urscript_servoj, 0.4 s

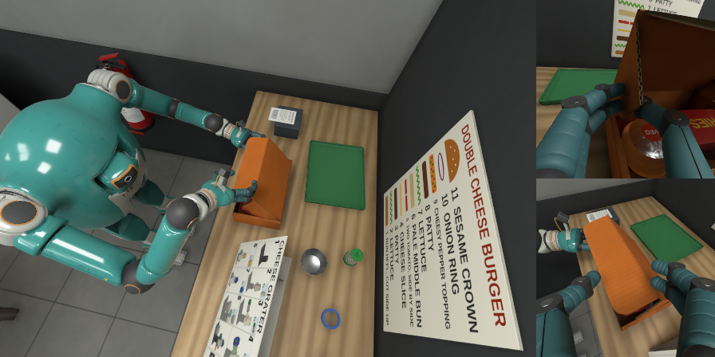R joints 68 23 -11 102 64 -88 79, 541 22 269, 34 75 -57, 92 -38 5, 62, tips 0 -40 146, 12 39 147, -12 39 147. L joints 19 35 -7 120 14 -34 118, 575 233 134, 96 -26 -10, -26 -96 8, 0, tips 0 7 145, 12 -7 146, -12 -8 146. Torso joints 466. Base. Camera 679 -311 959, -8 46 -89, 98 21 3
servoj([1.1922, 0.3998, -0.1866, 1.7715, 1.1233, -1.5438, 1.3715]) # right
rq_move(131) # right
set_thumb([0.000, -0.040, 0.146]) # right
set_index([0.012, 0.039, 0.147]) # right
set_middle([-0.012, 0.039, 0.147]) # right
servoj([0.3312, 0.6043, -0.1193, 2.0906, 0.2361, -0.5996, 2.0528]) # left
rq_move(255) # left
set_thumb([0.000, 0.007, 0.145]) # left
set_index([0.012, -0.007, 0.146]) # left
set_middle([-0.012, -0.008, 0.146]) # left
set_torso([0.466])
set_base([0.000, 0.000, 0.0000])

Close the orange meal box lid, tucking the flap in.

servoj([1.5208, 0.2972, -0.2864, 1.1372, 1.3080, -1.6430, 0.9661]) # right
rq_move(130) # right
set_thumb([0.000, -0.039, 0.146]) # right
set_index([0.012, 0.039, 0.146]) # right
servoj([0.3342, 0.6079, -0.1229, 2.0840, 0.2415, -0.5933, 2.0512]) # left
set_thumb([0.000, -0.012, 0.134]) # left
set_index([0.012, 0.005, 0.141]) # left
set_middle([-0.012, 0.006, 0.140]) # left
set_base([0.000, 0.000, 0.0003])
